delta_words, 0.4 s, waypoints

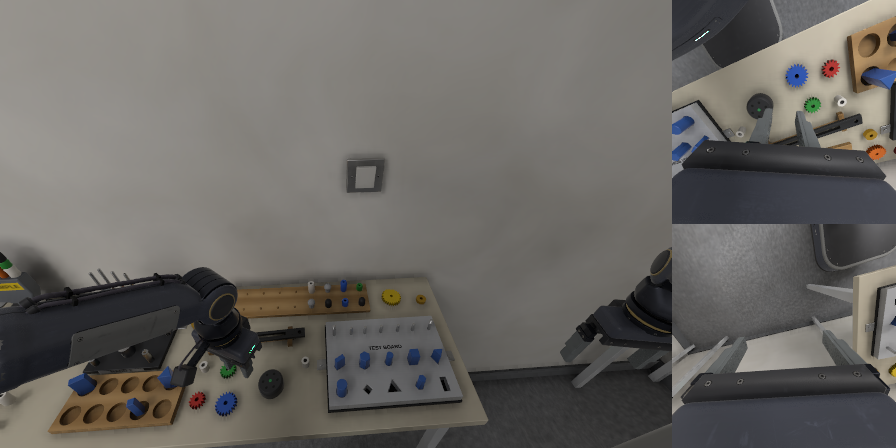R 496 506 257, 0 100 0, -99 0 10, 110. L -196 560 268, 0 100 0, -92 0 38, 33. Base. Camera 658, 0 60 80, 100 0 0

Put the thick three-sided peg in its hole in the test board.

R right 0 tipaway 0 L left 163 down 15 away 4 ccw 1 B500500500
